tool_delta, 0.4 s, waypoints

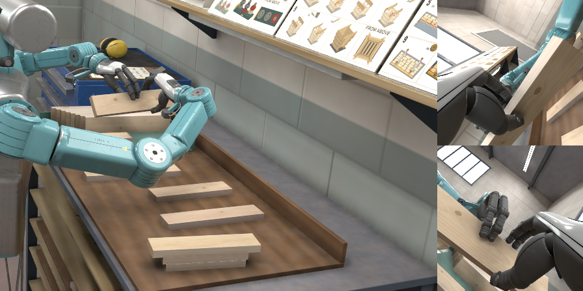R -152 478 1878, -49 62 61, -39 -78 48, 56, tips 14 10 124, 21 81 125, 4 82 125. L -204 476 1862, 63 74 -23, -48 61 63, 12, tips 15 -30 124, 20 -57 125, 5 -57 126. Base. Camera 696, 3 31 95, 100 -10 0

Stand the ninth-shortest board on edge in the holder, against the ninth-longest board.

R499496468502499501515t501494500i500508500m500508500 L490517501496500504488t502483495i500511496m500507497 B500500500
